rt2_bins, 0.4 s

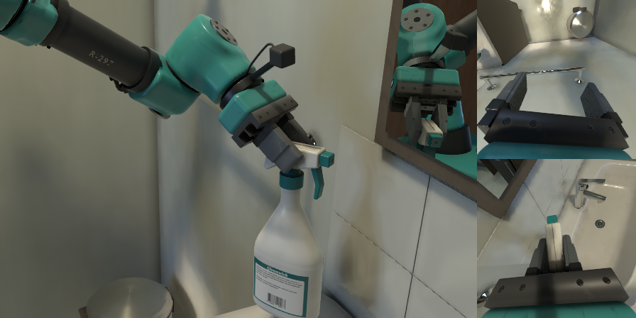R 763 -230 1144, 58 -55 -60, -69 -72 -2, 24. L 586 254 1297, 0 0 -100, 0 100 0, 94. Camera 570 -929 1450, 15 90 -40, 99 -15 3

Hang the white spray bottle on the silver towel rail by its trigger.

0 81 183 130 126 123 172 253 122 137 128 128 128 128 0
